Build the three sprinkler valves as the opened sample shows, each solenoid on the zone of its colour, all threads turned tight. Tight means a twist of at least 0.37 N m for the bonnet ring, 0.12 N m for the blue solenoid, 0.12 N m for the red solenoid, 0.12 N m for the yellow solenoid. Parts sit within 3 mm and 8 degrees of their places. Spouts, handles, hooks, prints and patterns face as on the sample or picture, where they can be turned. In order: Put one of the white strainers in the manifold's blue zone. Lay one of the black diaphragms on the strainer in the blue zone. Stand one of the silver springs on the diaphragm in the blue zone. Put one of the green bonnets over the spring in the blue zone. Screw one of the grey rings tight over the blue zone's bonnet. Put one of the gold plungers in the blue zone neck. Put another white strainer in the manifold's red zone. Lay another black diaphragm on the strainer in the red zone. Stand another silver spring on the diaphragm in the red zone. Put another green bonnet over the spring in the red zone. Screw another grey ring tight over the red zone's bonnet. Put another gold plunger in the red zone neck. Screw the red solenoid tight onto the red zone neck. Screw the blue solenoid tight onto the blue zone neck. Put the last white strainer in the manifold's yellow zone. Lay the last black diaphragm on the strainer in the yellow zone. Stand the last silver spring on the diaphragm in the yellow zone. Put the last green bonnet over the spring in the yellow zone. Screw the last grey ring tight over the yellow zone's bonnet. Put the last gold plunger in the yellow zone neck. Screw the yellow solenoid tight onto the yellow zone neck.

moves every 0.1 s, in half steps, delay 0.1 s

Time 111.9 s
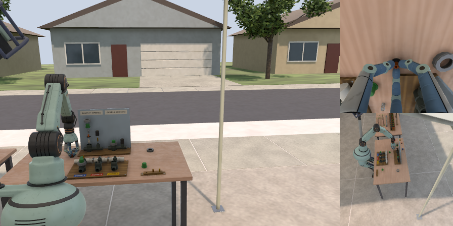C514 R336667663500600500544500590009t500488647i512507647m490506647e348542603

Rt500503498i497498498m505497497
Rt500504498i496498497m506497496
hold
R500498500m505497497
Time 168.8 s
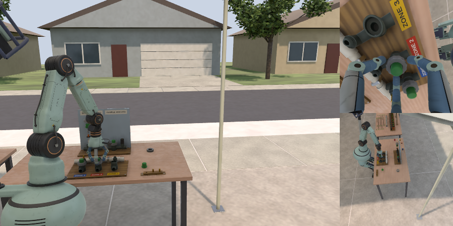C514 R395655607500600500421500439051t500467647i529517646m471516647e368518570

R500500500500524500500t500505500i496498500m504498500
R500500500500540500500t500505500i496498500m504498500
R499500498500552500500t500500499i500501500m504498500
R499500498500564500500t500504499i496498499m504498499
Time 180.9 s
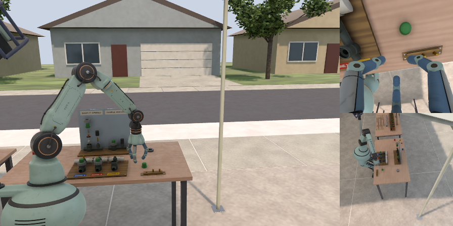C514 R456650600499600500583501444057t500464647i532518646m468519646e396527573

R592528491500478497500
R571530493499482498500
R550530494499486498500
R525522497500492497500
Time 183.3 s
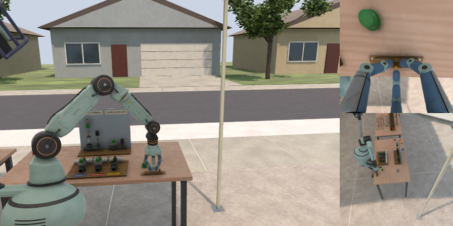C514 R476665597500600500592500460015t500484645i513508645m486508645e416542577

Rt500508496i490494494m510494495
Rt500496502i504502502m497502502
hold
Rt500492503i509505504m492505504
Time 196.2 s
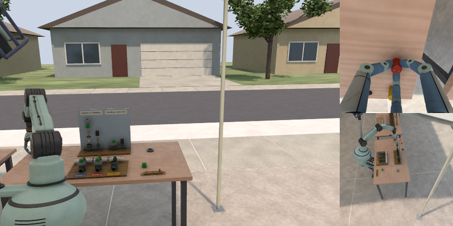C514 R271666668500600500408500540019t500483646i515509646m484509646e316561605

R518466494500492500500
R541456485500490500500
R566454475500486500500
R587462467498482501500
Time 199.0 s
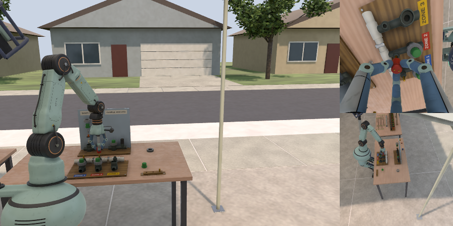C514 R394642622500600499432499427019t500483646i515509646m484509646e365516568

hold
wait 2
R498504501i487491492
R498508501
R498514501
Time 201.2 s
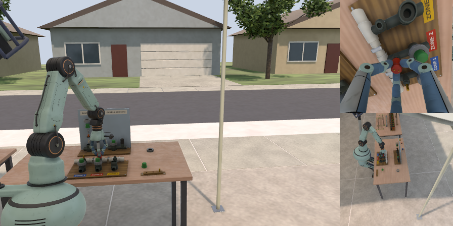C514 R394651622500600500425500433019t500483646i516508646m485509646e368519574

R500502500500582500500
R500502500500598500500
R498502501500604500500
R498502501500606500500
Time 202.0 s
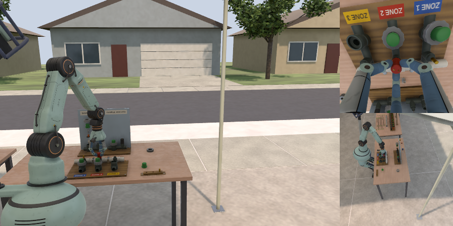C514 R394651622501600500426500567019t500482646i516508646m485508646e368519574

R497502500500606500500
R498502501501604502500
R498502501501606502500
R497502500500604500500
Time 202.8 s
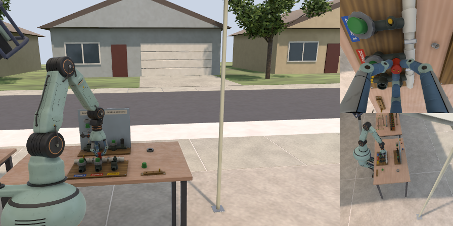C514 R394651622500600500567500574019t500483646i515509646m484508646e368519574

R498502501500604500500
R498502501500604500500
R498502501500606500500
R498502501502606499500i489492494m513492493
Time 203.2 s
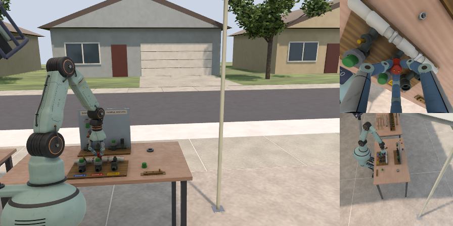C514 R394651622500600500599500516019t500483646i515509646m484509646e368519574

R498502501502606499500
R498502501500606500500
R498502501500604500500
R498502501500606500500
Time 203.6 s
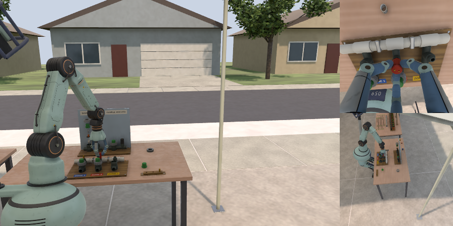C514 R394651622500600500574500433019t500484646i516509646m484509646e368519575

R500502500500604500500
R500502500500602500500
R498502501500594500500
R498502501500578500500
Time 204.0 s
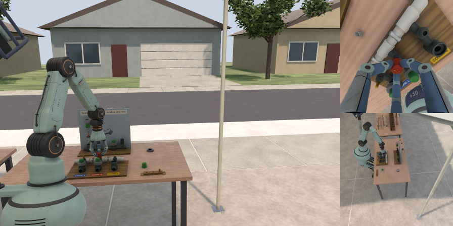C514 R394651622500600500507500400019t500484646i516509646m485509646e368519575

R498502501500558500500
R500502500500538500500i486493494m510491494
R500502500500520500500
R498502501500508500500
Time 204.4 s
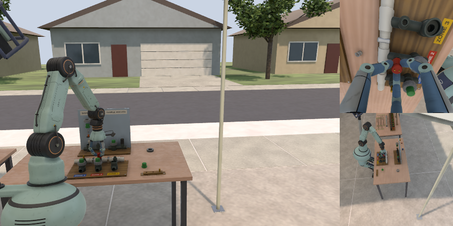C514 R394651622500600500469500405019t500483646i516509646m485509646e368519575

hold
hold
R498502501500496500500t500507497i489495495m508493496
R498502501500490500500t500502499i496498499m503498499
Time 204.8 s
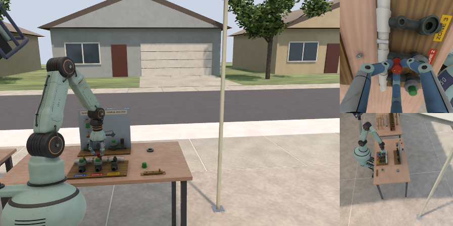C514 R394651622500600500468500405019t500483646i516509646m485509646e368519575

R498502501500476500500t500499500i501500500m499501500
R498502501500458500500t500497500i503501500m497502500
R500502500500428500500t500495500i504502500m496502500
R500502500500404500500t500493500i505503500m494503500
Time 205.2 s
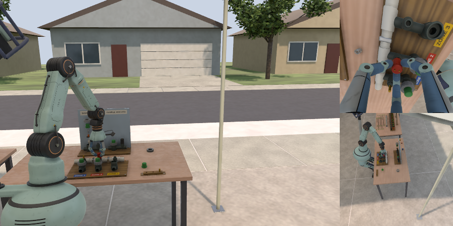C514 R394651623500600500486500401023t500482646i518510647m483510646e368519575

R500500500500396500500m496502500
R500500500498394501500i502501500
R500500500498394501500
R500500500500392500500
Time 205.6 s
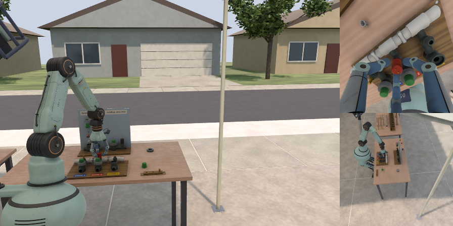C514 R394651622500600500558500419034t500475646i522513647m479513646e368520575

R500500500501392502500
R500500500501394502500
R500500500500396500500
R500500500500392500500
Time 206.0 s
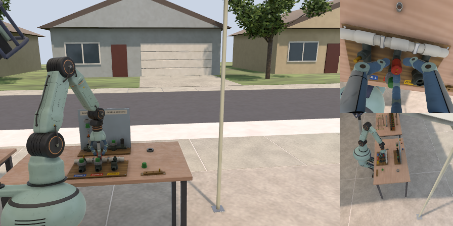C514 R394651623500600500599500486034t500475646i522512647m478513646e368520575

R500500500500394500500
R500500500500392500500
R500500500500394500500
R500500500498394501500
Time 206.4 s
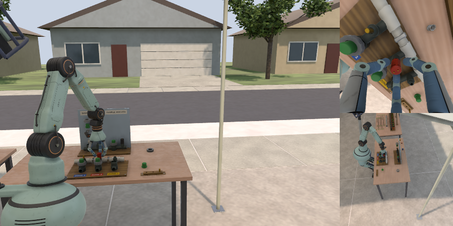C514 R394651623500600500571500570034t500475646i522512647m478513646e368520575

R500500500498392501500
R500500500500392500500
R500500500500392500500
R500500500500392500500
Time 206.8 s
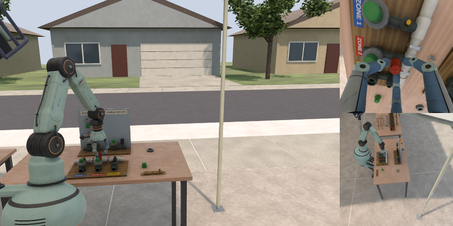C514 R394651622500600500499500600034t500475646i522512647m478513646e368520575

R500500500500392500500
R499500498500392500500
R499500498500394500500
R500500500500394500500
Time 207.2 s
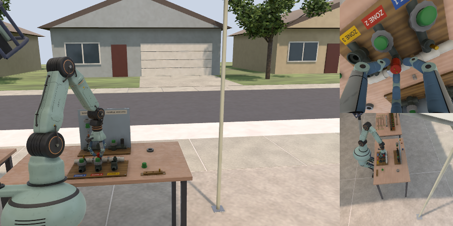C514 R394651622500600500433500574034t500475646i522512647m478513646e368520575

R500500500500392500500
R500500500500394500500
R500500500500392500500
R500500500500394500500
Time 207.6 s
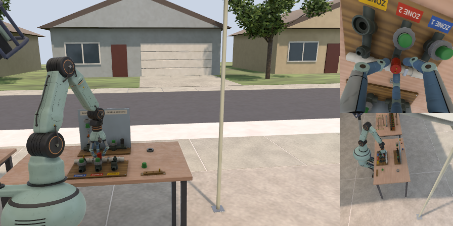C514 R394651622500600500400500493034t500475646i522512647m478513646e368519575

R500500500500408500500
R500500500500422500500
R500500500500442500500
R500500500500464500500
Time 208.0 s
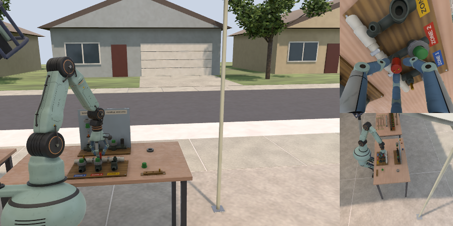C514 R394651622500600500422500437034t500475646i522512647m478513646e368519575

R500500500500480500500
hold
hold
R500500500500504500500t500504501i495498500m503498501
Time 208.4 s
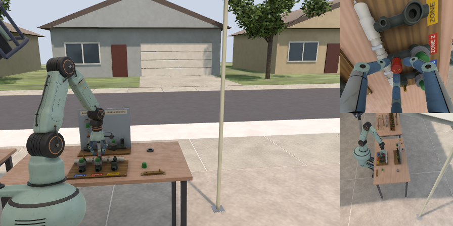C514 R394651622500600500434500425034t500475646i522512647m478513646e368519575

R500500500500506500500
R500500500500508500500t500504500i495498500m503498500
R500500500500512500500t500506500i495497500m505497500
R500500500500526500500t500506500i496497500m505497500
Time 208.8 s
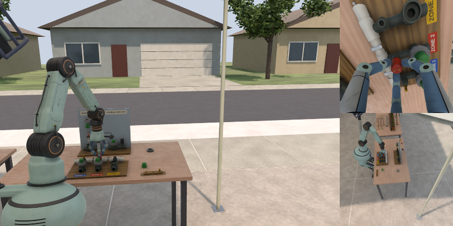C514 R394651622500600500431500427027t500479647i518511647m481511647e368519575

R500500500500540500500i500499500
R500500500500552500500t500500499i500500499m505497500
R500500500500562500500t500504498i496498498m502499499
R500500500500578500500t500508497i490495496m507496496
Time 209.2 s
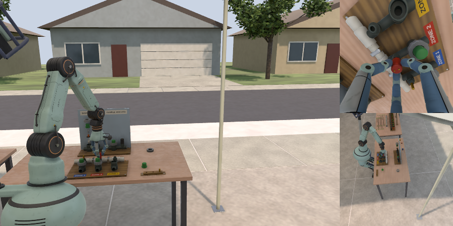C514 R394651622500600500411500454022t500481647i518510647m485509648e368519575

R500502500500594500500t500512496i486492494m511494494
R499500498500602500500t500514494i484491492m514492492
R499500498500602500500
R497500500500604500500
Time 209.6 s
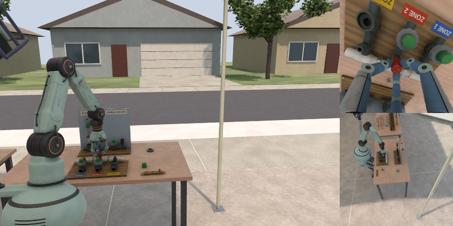C514 R394651622500600500403500523019t500482647i516509647m486508647e368519575

R497500500500602500500
R497500500500600500500
R497500500500600500500
R497500500500600500500
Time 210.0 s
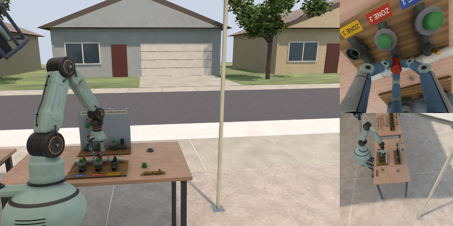C514 R394651622501600500439500579019t500482647i515509647m485508647e368520575

R497500500500600500500
R498500501501604502500i487491493
R498500501501602502500
R498500501500600500500
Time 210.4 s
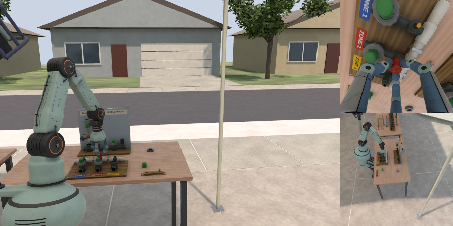C514 R394651622500600500521500598019t500482647i515509647m485508647e368520575

R497500502500600500500
R497500502500602500500
R498500501500604500500
R498500501500604500500
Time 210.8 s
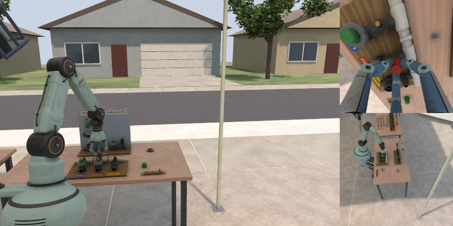C514 R394651622500600500577500564019t500483647i515510647m485508647e368520575

R497500502502604499500i488490493m515492492
R497500502502602499500
R500500503500600500500
R500500503500602500500
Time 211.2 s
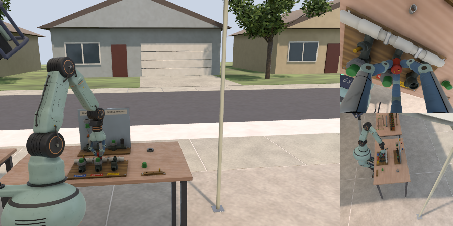C514 R394652622500600500600500492019t500483647i516510647m485509647e368520575

R500500503500600500500
R500500503502602499500
R500500503502602499500
R498500501500600500500
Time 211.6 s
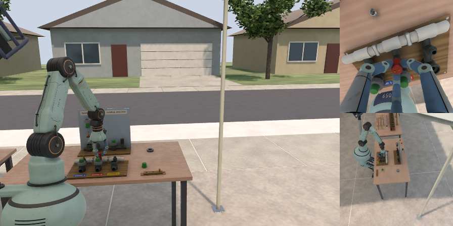C514 R394652622500600500558500419019t500483647i516510647m486509647e368520575

R501500502500600500500
R501500502500592500500
R500500500500576500500
R500500500500558500500
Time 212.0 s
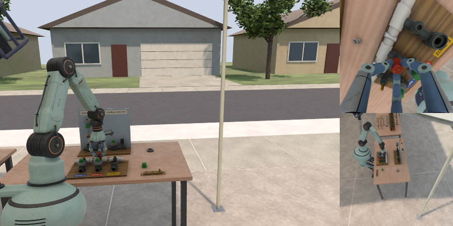C514 R394652622500600500491500400019t500483647i517509647m486509647e368520575

R500500500500540500500
R500500500500520500500
Ri485490493m513490492
hold
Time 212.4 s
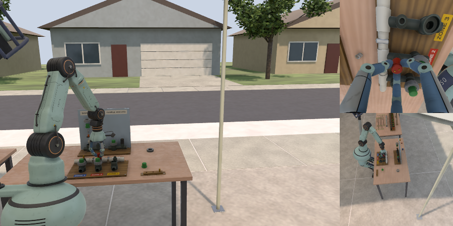C514 R394652622500600500467500406019t500483647i517509647m486509646e368520575

hold
R500500500500496500500t500506497i492495496m507495496
R500500500500490500500t500501500i500500499m500501500
R500500500500476500500t500498500i502501500m498502500
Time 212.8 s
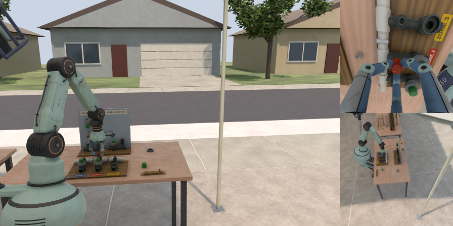C514 R394652622500600500468500405019t500483647i517509647m486509646e368520575

R500500500500458500500t500496500i504502500m497503500
R500500500500428500500t500492500i506503500m494504500
R500500500500404500500t500493499m494503500
R500500500500394500500t500496500i502501500
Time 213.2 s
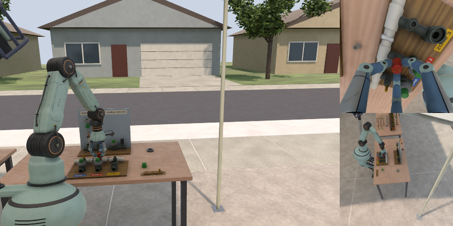C514 R394652622500600500511500401030t500477647i521512647m481512647e368520575

R500500500500394500500m498500500
R500500500500394500500
R500500500500392500500
R500500500498392501500
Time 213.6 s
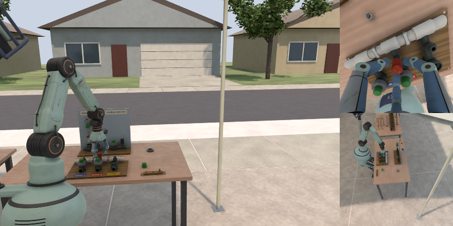C514 R394652622500600500572500431035t500474647i522513647m478513647e368520575

R500500500498392501500
R500500500501392502500
R500500500501390502500
R500500500500390500500
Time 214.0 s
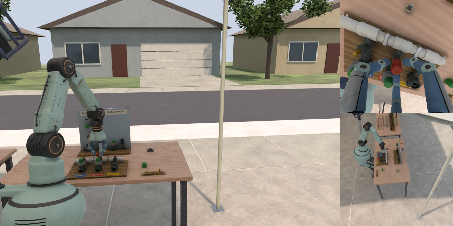C514 R394652622500600500599500515035t500474647i522513647m478513647e368520575

R500500500500392500500
R500500500500394500500
R500500500500392500500
R500500500498394501500
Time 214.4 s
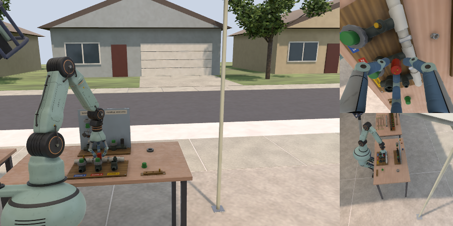C514 R394652622500600500556500583035t500474647i522513647m478513647e368520575

R500500500498394501500
R500500500500392500500
R500500500500390500500
R500500500500392500500
